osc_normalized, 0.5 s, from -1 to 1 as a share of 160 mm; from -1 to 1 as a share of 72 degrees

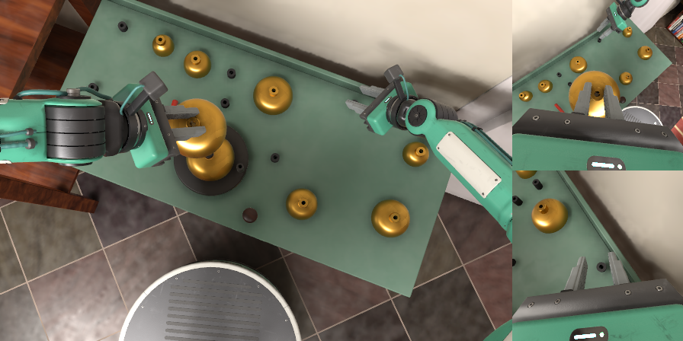R 699 -302 67, 40 50 -77, 78 -62 0, 36. L 542 12 350, 29 -57 -76, -89 -45 -1, 21. Base. Camera 368 -99 1081, 14 1 -99, 9 -100 1

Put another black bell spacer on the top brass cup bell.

[0.000, 0.000, 0.000, 0.000, 0.000, 0.000, 0.35, -0.002, 0.000, -0.197, 0.000, 0.000, 0.000, 0.99, 0.000, 0.000, 0.000]
